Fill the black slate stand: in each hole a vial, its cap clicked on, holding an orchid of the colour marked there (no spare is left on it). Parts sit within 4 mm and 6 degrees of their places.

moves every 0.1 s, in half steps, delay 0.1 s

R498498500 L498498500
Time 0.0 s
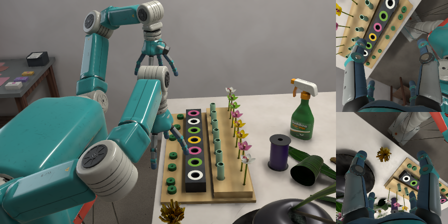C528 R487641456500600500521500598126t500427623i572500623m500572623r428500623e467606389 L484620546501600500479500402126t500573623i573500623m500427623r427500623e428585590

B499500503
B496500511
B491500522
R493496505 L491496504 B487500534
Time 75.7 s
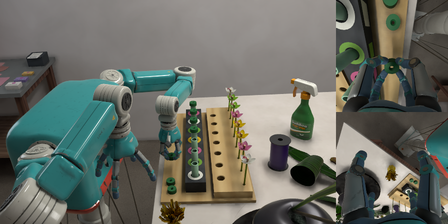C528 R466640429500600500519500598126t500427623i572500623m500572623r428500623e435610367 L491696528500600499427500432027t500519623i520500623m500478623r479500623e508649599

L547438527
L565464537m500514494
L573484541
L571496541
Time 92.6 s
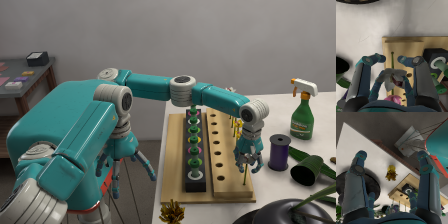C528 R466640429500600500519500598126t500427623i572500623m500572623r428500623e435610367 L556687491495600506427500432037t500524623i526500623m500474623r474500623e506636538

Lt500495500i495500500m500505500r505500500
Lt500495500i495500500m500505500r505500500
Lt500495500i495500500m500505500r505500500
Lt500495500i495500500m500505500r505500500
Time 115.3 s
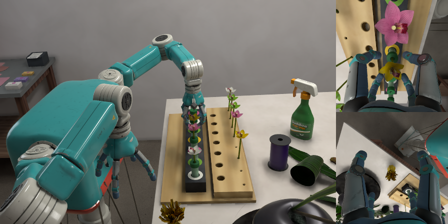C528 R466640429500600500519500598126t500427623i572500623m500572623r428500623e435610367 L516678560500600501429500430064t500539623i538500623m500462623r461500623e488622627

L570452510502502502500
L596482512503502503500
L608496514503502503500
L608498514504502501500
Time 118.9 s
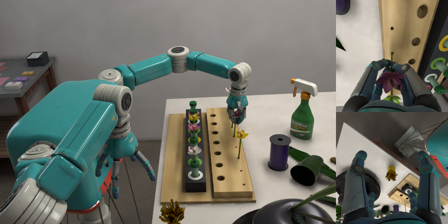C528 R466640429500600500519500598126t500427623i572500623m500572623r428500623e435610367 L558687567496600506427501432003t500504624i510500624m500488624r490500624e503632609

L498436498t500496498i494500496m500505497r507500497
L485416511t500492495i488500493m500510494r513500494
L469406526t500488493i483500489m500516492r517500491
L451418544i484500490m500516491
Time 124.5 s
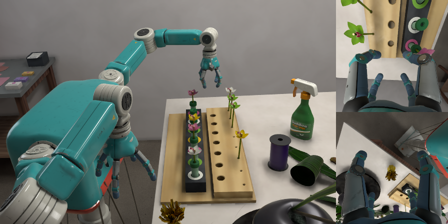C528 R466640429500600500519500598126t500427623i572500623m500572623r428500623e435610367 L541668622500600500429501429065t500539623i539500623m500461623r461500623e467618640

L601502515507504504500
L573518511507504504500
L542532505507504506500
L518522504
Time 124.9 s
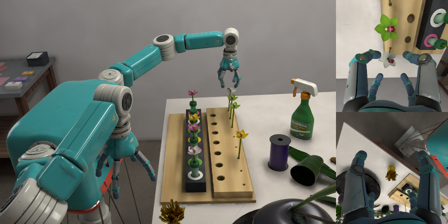C528 R466640429500600500519500598126t500427623i572500623m500572623r428500623e435610367 L560671624496600505427500431065t500539623i539500623m500461623r461500623e488623627

hold
hold
L498498502
L498506502t500495500i496500500m500504500r504500500
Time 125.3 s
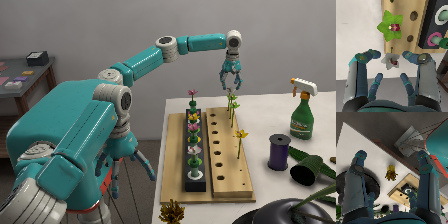C528 R466640429500600500519500598126t500427623i572500623m500572623r428500623e435610367 L561673624495600507427501432065t500539623i539500623m500461623r461500623e491625624

L497542503i495500500m500505500r505500500
L496574507t500494500i495500500m500505500r505500500
L496566507t500494500i495500500m500505500r505500500
L495540503t500494500i495500500m500505500r505500500
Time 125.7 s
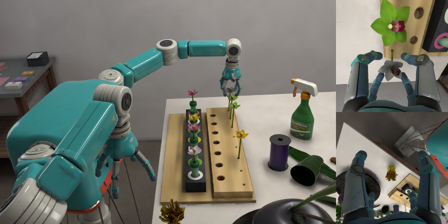C528 R466640429500600500519500598126t500427623i572500623m500572623r428500623e435610367 L561684625495600507427501432055t500533623i535500623m500465623r466500623e491628626

L496516501t500494500i495500500m500505500r505500500
Lt500494500i495500500m500505500r505500500
Lt500494500i495500500m500506500r505500500
Lt500494500i495500500m500506500r505500500
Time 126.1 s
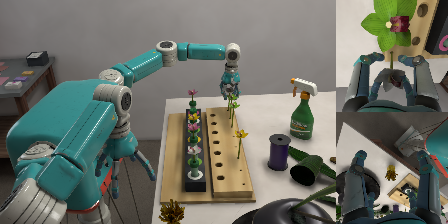C528 R466640429500600500519500598126t500427623i572500623m500572623r428500623e435610367 L560688626495600506427501432041t500526623i529500623m500471623r471500623e490631627

Lt500494500i495500500m500506500r505500500
Lt500494500i495500500m500506500r505500500
Lt500494500i495500500m500506500r505500500
Lt500494500i495500500m500506500r505500500
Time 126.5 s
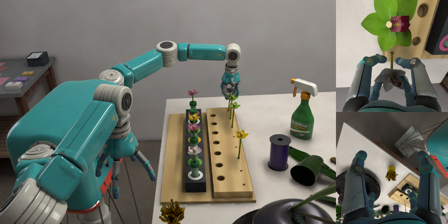C528 R466640429500600500519500598126t500427623i572500623m500572623r428500623e435610367 L560688626495600506427501432027t500518624i524500623m500478623r477500623e490631627

Lt500494500i495500500m500506500r505500500
Lt500494500i495500500m500506500r506500500
Lt500494500i495500500m500506500r506500500
Lt500494500i495500500m500506500r506500500
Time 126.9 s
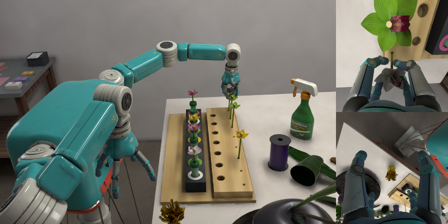C528 R466640429500600500519500598126t500427623i572500623m500572623r428500623e435610367 L560688626495600506427501432013t500511624i518500623m500484624r483500624e490631627

Lt500494500i494500500m500506500r506500500
Lt500494499i494500499m500506499r506500499
Li494500499m500507499r506500499
Lt500499499i495500500m500502499r506500500
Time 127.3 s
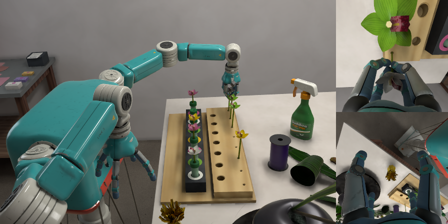C528 R466640429500600500519500598126t500427623i572500623m500572623r428500623e435610367 L560688626495600506427501432002t500505624i512500623m500490624r489500624e490631627

Li495500500r501500500
L500494500i495500500r500500499
L500470498i493500499
L499440494t500497499i496500498m500505498r506500498
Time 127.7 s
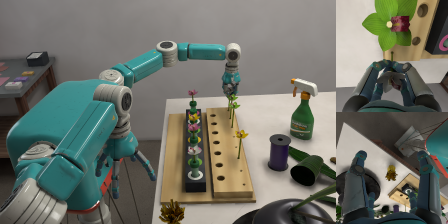C528 R466640429500600500519500598126t500427623i572500623m500572623r428500623e435610367 L561687626495600506427501432003t500506624i509500624m500490624r489500624e490631627

L487418485t500493496i490500494m500510495r512500495
L473410473t500489493i485500490m500516491r517500491
L454418461498500498500t500489493i484500490m500517490r516500491
L437432453
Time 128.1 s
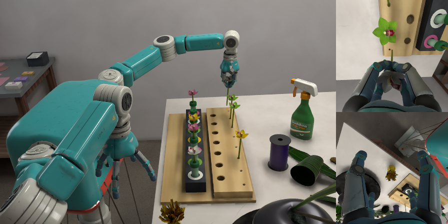C528 R466640429500600500519500598126t500427623i572500623m500572623r428500623e435610367 L557669621496600506427501432001t500505623i507500623m500491624r493500623e488624627

L425446450498500500500i487500492
L419454449496500499500
L412468453496500499500i487500491
L407478456496500499500i486500491r514500492
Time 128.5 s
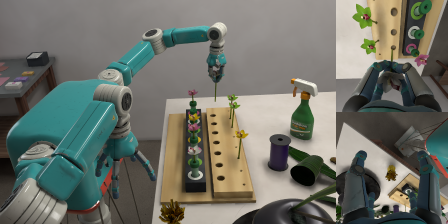C528 R466640429500600500519500598126t500427623i572500623m500572623r428500623e435610367 L541658610498600505427501432000t500504623i506500622m500491623r493500623e477618634

L406488460494500499500i487500492
L409498465
L426506473496500499500
L449512480496500499500
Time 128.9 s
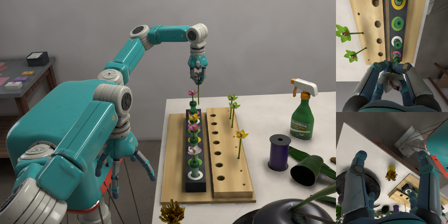C528 R466640429500600500519500598126t500427623i572500623m500572623r428500623e435610367 L521657601499600502427501432000t500504623i506500622m500491623r493500623e464615641

L476508490t500491495i489500493m500514492r512500493
L492502498498500500500t500493496i491500495m500512494r509499495
Lr509499495
Lm500512493r510499495
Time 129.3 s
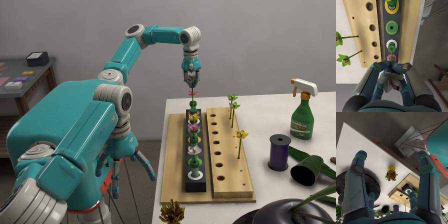C528 R466640429500600500519500598126t500427623i572500623m500572623r428500623e435610367 L517659600500600500427500432000t500505623i506500622m500491624r492500623e458614642

Lr510499495
Lr509499495
L500500500502498500500r510499495
L498504498505496497500m500512494r510499495
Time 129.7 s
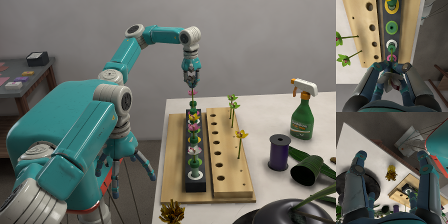C528 R466640429500600500519500598126t500427623i572500623m500572623r428500623e435610367 L517659600500600500427500431000t500505623i506500623m500491623r492500623e458614642

L498506498507494495500r510499495
L498506498507492495500r510499495
L498510498507494497500r510499495
L498516500r510499495
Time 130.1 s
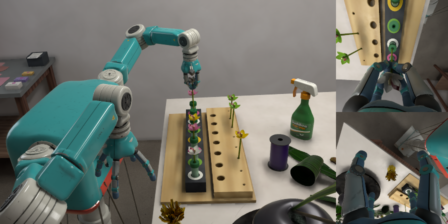C528 R466640429500600500519500598126t500427623i572500623m500572623r428500623e435610367 L517661599503600505431506428000t500505623i506500623m500491624r492500623e459615642

L498534500
L498556500r509499495
L498572502t500492496i490500494m500513493r510499494
L500580502t500491495i489500493m500514492r511499494
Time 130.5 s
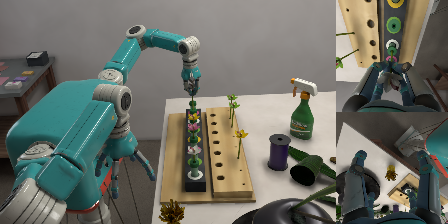C528 R466640429500600500519500598126t500427623i572500623m500572623r428500623e435610367 L517670599503600506431507428000t500505623i506500623m500491624r492500623e459616643

L500576500t500490494i488500492m500516491r513499493
L498564500i487500492r513499493
L498544500r513499493
L498520502500498500500r513499493
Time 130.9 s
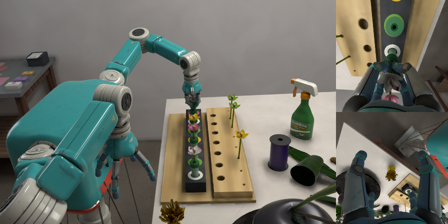C528 R466640429500600500519500598126t500427623i572500623m500572623r428500623e435610367 L516685599503600506431506428000t500504623i505500622m500491623r493500623e460619643

L498508502r513499492
Lr513499493
Lr512499493
Lr512499493
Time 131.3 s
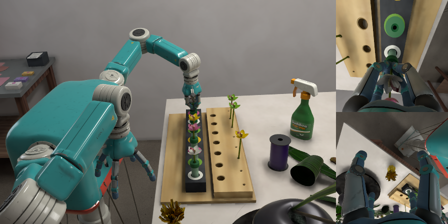C528 R466640429500600500519500598126t500427623i572500623m500572623r428500623e435610367 L516685599503600506431507428000t500504623i505500622m500491623r493500623e461619643

L500506502t500495497i493500496m500508496r506499497
L500502502t500499500i499500500m500501500r501500500
L500500502t500501500i501500500m500498500r499500500
L500500502t500503500i503500500m500497500r498500500
L498498502t500504499i504500499m500497499r497500499
L498494502t500510500i509500500m500493499r492500499
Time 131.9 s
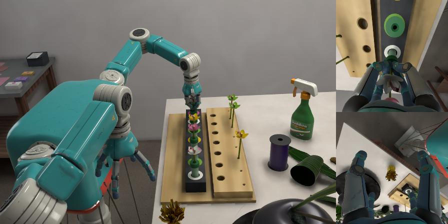C528 R466640429500600500519500598126t500427623i572500623m500572623r428500623e435610367 L516685599503600506431506428004t500506623i507500622m500489624r491500623e461619643

L500492500t500517501i517500501m500486500r484500500
L500490500t500520500i523500501m500479500r477500500
L498486500t500522500i525500501m500477500r476500501
L498484500t500517500i517500501m500484500
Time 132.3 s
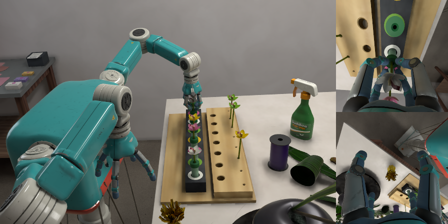C528 R466640429500600500519500598126t500427623i572500623m500572623r428500623e435610367 L516685599503600506431506428032t500522623i522500623m500477623r478500623e461619643

L498476500i510500500r491500500
L500462500
L508444502
L526428504500502500500e512486492
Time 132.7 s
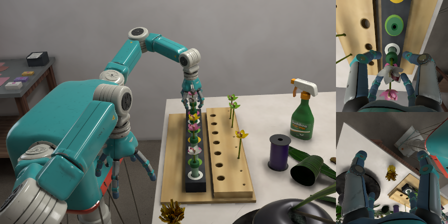C528 R466640429500600500519500598126t500427623i572500623m500572623r428500623e435610367 L516679599503600506431506428064t500539623i538500623m500462623r462500623e460618643

L554438508500502502500
L586468511499502504500
L606492514499504504500
L611498515501504504500
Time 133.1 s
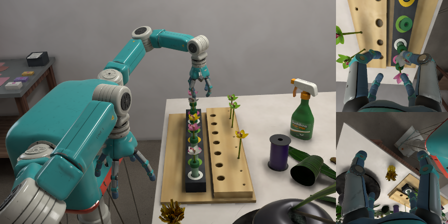C528 R466640429500600500519500598126t500427623i572500623m500572623r428500623e435610367 L528668601501600506431505428064t500539623i539500623m500461623r461500623e468617640

L609498517501504504500
L605500516499504504500
L587510514502504502500e566514443
L559526509502504502500e547514457
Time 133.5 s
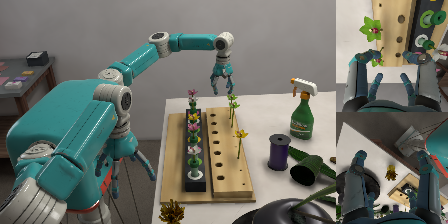C528 R466640429500600500519500598126t500427623i572500623m500572623r428500623e435610367 L552668604497600505428502430064t500539623i539500623m500461623r461500623e486622629

L530526505e526510477
L508514502e508504494
Le502504500
hold
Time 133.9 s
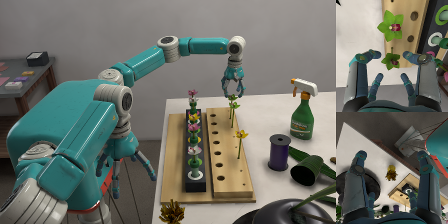C528 R466640429500600500519500598126t500427623i572500623m500572623r428500623e435610367 L561673605495600506427501432065t500539623i539500623m500461623r461500623e493624622

hold
hold
hold
L498496502
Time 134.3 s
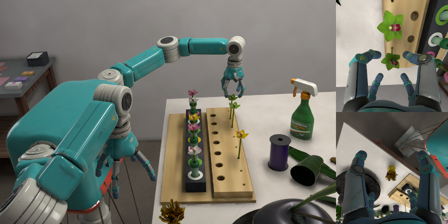C528 R466640429500600500519500598126t500427623i572500623m500572623r428500623e435610367 L560673605496600506427501432065t500539623i539500623m500461623r461500623e493624623

hold
L498496502
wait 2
L498540502t500495500i496500500m500504500r504500500
L497578503i495500500m500505500r505500500
L495570505t500495500i495500500m500505500r505500500
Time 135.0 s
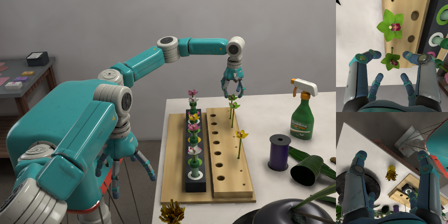C528 R466640429500600500519500598126t500427623i572500623m500572623r428500623e435610367 L560676605496600506427501432063t500538623i539500623m500462623r462500623e493626623

L497540503t500494500i495500500m500505500r505500500
L496516501t500494500i495500500m500506500r505500500
Lt500494500i495500500m500506500r505500500
Lt500494500i495500500m500506500r505500500
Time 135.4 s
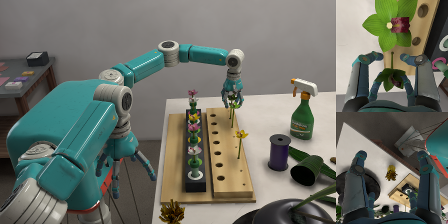C528 R466640429500600500519500598126t500427623i572500623m500572623r428500623e435610367 L560687606496600506427501432049t500531623i533500623m500468623r468500623e492630624

Lt500494500i495500500m500506500r505500500
Lt500494500i495500500m500506500r505500500
Lt500494500i495500500m500506500r505500500
Lt500494500i495500500m500506500r505500500
